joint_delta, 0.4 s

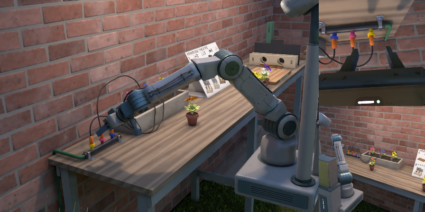R joints -55 38 -9 76 -50 42 82, 621 448 127, 77 -2 -64, 2 100 0, 60. Torso joints 365. Base. Camera -313 1516 681, 51 -80 -31, -85 -52 -4

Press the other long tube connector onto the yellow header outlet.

R492472507502510528483500 B500500500
